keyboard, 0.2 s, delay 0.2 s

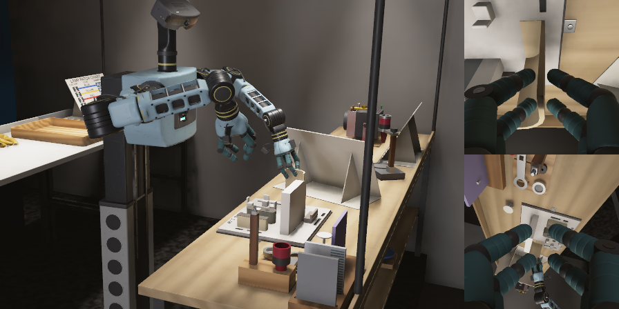R 28 397 1560, 25 87 43, -96 19 19, 16, tips 18 -17 130, 19 15 129, -19 15 129, -19 -14 129. L 238 629 2163, 33 93 -18, 44 2 90, 11, tips 19 13 131, 19 -14 131, -19 -13 131, -19 14 131. Base. Camera 743, 0 25 97, 100 -2 0

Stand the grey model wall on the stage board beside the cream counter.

R> d26 f22 s29 k8 q9 l4 z11 L> a5 r27 w3 z8
